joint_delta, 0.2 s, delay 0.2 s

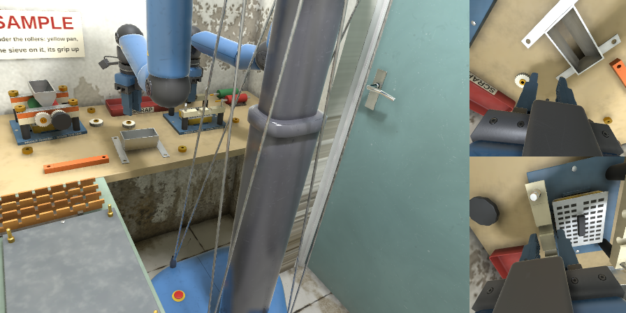R joints -24 12 82 0 -95 114, 476 -43 80, 0 -1 -100, -100 0 0, 32. L joints -2 -10 112 0 -102 -144, 370 208 103, 0 0 -100, -57 82 0, 34. Torso joints 797. Base. Camera -634 500 572, 70 -50 -51, -52 -85 12

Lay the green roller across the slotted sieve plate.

R519505588500407463524 B500500500
